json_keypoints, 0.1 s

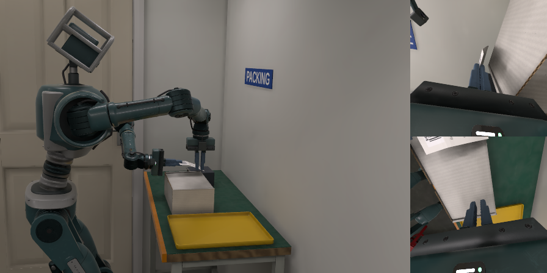R 512 -30 173, -1 0 -100, 99 -13 -1, 10. L 469 122 155, 99 -11 -6, -6 1 -100, 0. Base. Camera -26 -1606 594, 33 93 -17, 94 -33 3
{"right": {"points": [512.7, -30.2, 292.6, 497.2, -28.1, 172.7, 526.9, -31.9, 172.5]}, "left": {"points": [349.8, 135.8, 162.3, 468.3, 122.5, 145.5, 469.4, 122.2, 165.4]}, "base": [0.0, 0.0, 0.000]}

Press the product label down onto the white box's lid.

{"right": {"points": [512.5, -30.4, 291.5, 497.1, -28.3, 171.6, 526.9, -32.2, 171.4]}, "left": {"points": [328.5, 87.7, 161.6, 446.6, 73.4, 142.7, 448.0, 73.1, 162.7]}, "base": [-0.1, 0.0, 0.000]}
